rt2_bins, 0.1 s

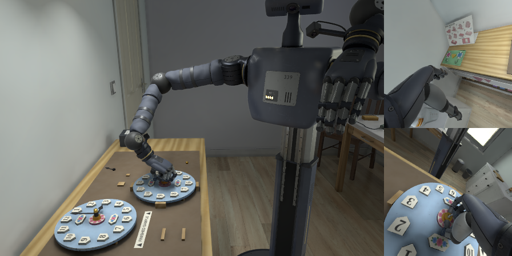R 364 -364 47, -7 -5 -100, -57 82 0, 9, tips 17 30 107, 18 63 108, 6 44 63, -10 42 56, -21 41 51. L 476 268 456, 0 0 -100, -100 0 0, 96, tips 15 12 123, 21 -106 124, 4 -106 125, -12 -107 122, -28 -104 102. Base. Camera 1042 403 607, -71 -64 -30, -66 75 -2

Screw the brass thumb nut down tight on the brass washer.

0 129 127 128 128 130 87 255 128 128 128 128 128 128 128 128 128 128 129 127 128 128 128 128 128 128 128 128 128 0 128 128 128 128 128 128 128 128 128 128 128 128 128 128 128 128 128 128
